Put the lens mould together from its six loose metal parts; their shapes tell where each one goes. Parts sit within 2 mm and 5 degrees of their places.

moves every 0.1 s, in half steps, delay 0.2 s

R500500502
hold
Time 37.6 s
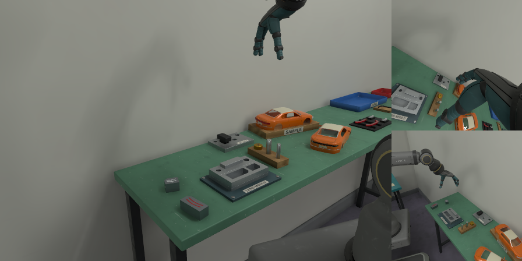C520 R543519428500600500471500596080t513490603i520589604m505590605e573479328

Ri501500500
Rm501500500
Ri502500500m502500500
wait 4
R498500500i500499500
R485500497t500506501i500491501m500494500
R466500494t500511501i500486501m500488500
R434500491500502500500t500512501i500487500m500488500
R408500487t500512500i500489500m500488500
R385500482t500511500i500495500m500489500
R370498480500502500500t500505500i500495500m500495500
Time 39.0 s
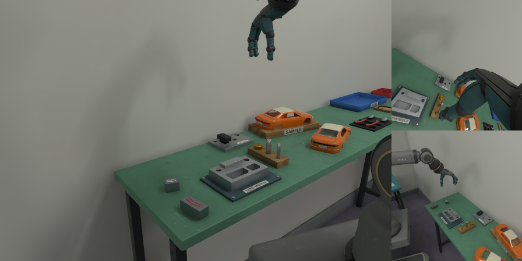C520 R537519427500600500472500596062t513501605i520574605m505578605e573479328

R361500478500504500500t500505500m500495500
R359502476t501513499i500493500m500494499
R359512476500504502500t500501500i500499500m500498500
R365526477t500499500
R380556481500502502500
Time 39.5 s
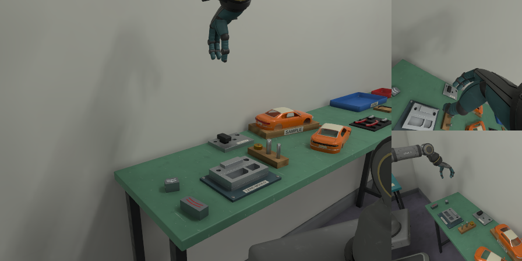C520 R511519422501600500474500597038t513515604i520566605m505566605e568479335

R400586485500502502500
R423612487
R442628489
R457636494
R468640495
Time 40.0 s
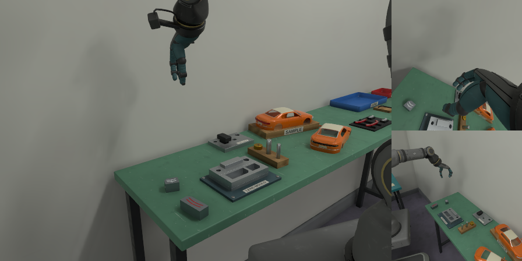C520 R490533419500600500476500597043t513511605i520567605m505568605e560481344

R477642497
R483642498
R489644496500500500500
R493642497
R496636499
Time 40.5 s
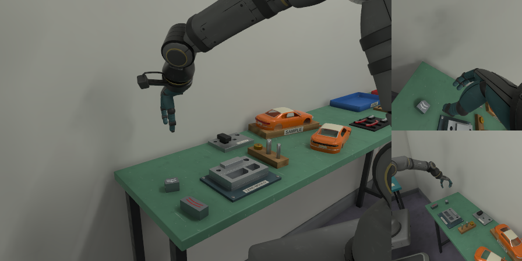C520 R484561418500600500476500597043t513511605i520567605m505568605e553485351

R498626499
R500604500
R500578500
R502546500
hold
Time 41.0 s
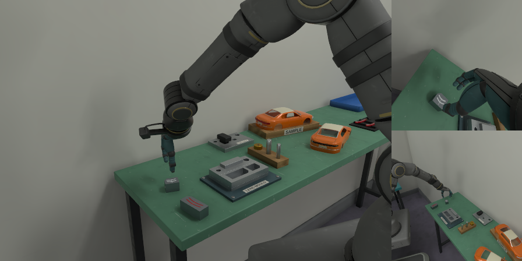C520 R482586418500600500476500597043t513511605i520567605m505568605e544491357

hold
R502500501
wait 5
R502498501
hold
hold
R502508501t500501500i500499500m500498500
R502518500498502500500t500505500i500498500
R502530500t500502500m500498500
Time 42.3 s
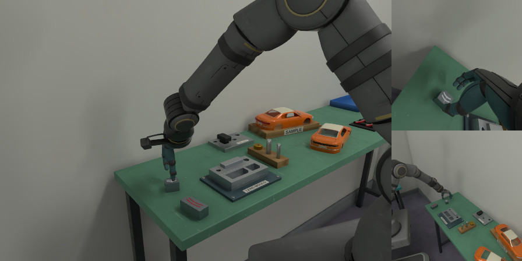C520 R483590418500600500476500597043t513511605i520567605m505568605e541493358

R502534500t500503500m500498500
R500528500t500509499i500495500m500495499
R502520500t500501500i500499500m500499500
Rt500507499i500496500m500496500
R502504501t500497500i501500500m500500501
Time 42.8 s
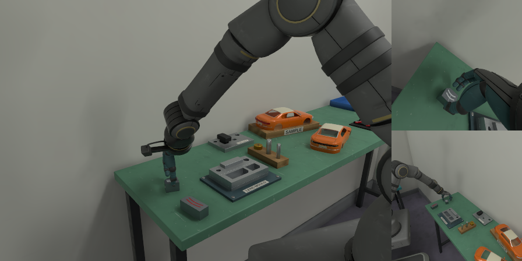C520 R483595418500600499476501597035t513516604i520564605m505564605e539495358

Ri500501500
Rt500498500i500497500m500497500
Rt500499500i500495500m500494499
Ri500495500
Ri500495500m500495500
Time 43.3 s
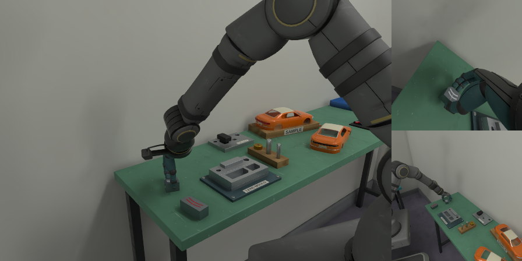C520 R483597418500600499477501597033t513517604i520562605m505562606e538496359

Ri500495500m501500500
Ri500495500m500501500
Rt500501500i500499500m500499500
Rt500507499i499497499m500495499
Rt501514498i499495498m500493498
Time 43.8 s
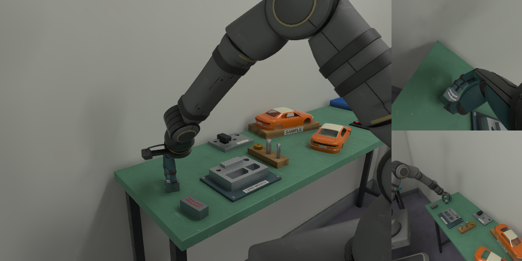C520 R483597418500600499476501597027t513516604i520555606m506557605e538496359

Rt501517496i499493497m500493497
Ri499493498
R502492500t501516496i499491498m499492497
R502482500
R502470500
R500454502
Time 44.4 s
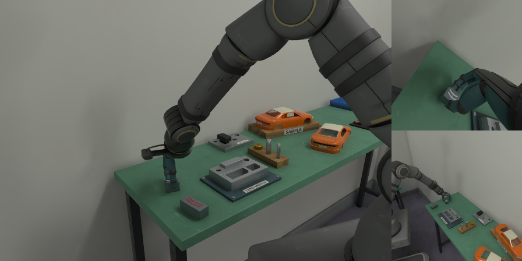C520 R483597418500600499476501597023t513519604i520555605m506555605e538496359

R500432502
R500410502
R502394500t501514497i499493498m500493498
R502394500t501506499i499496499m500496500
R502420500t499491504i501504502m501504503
